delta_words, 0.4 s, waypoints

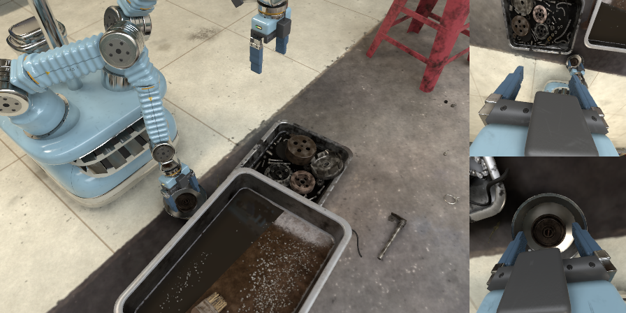R -183 1041 676, 22 96 -19, -66 0 -76, 94. L 80 557 782, 1 100 0, -64 0 -77, 94. Camera 1090, -1 77 63, 100 1 0

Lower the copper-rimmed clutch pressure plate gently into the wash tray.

R left 4 up 136 near 13 tipaway 0 L right 50 down 140 near 8 tipnear 1 ccw 8 tipright 3
